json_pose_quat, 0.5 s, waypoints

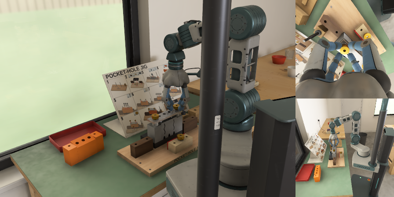R 445 30 143, 0 0 -100, -38 93 0, 33, tips 0 -25 157, 27 0 157, 0 27 157, -24 0 157. Base. Camera -545 454 609, 89 -27 -37, -31 -95 -4
{"arm": {"position": [0.445, 0.030, 0.143], "rotation": [0.001, -0.192, 0.981, 0.001], "gripper": 0.033, "thumb": [0.000, -0.025, 0.157], "index": [0.027, 0.000, 0.157], "middle": [0.000, 0.027, 0.157], "ring": [-0.024, 0.000, 0.157]}, "base": [0.000, 0.000, 0.000]}

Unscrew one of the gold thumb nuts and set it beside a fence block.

{"arm": {"position": [0.444, 0.031, 0.143], "rotation": [-0.001, 0.379, 0.925, -0.002], "gripper": 0.027, "thumb": [0.000, -0.020, 0.155], "index": [0.026, 0.000, 0.157], "middle": [0.000, 0.026, 0.157]}}
